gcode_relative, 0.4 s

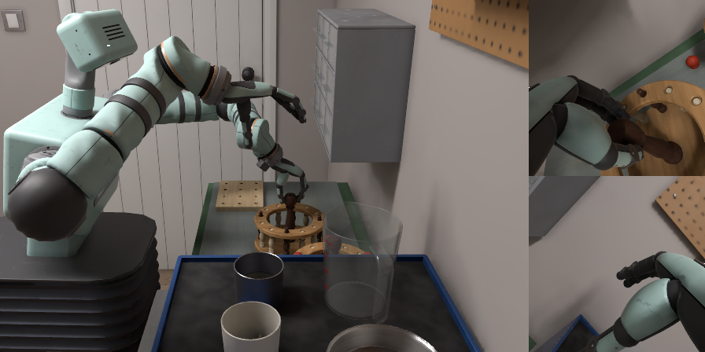R 496 -237 444, 42 8 -90, 88 17 43, 81, tips 13 -10 103, 18 89 104, 3 90 105. L 546 90 157, -1 -1 -100, -95 -31 1, 29, tips 13 -17 105, 20 -56 106, 6 -59 106. Base. Camera 484 -1071 710, -1 92 -39, 100 1 0

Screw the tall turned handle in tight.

T1 G91 G1 X-0.2 Y0.5 Z0.2
T2 G91 G1 X-1.1 Y-0.8 Z0.1 A0.2 B-0.2 C-46.1 S9.2
T2 M100 (thumb) 2.2 -18.2 -5.1
T2 M100 (index) -0.8 7.4 -3.0
T2 M100 (middle) -1.0 9.7 -3.3
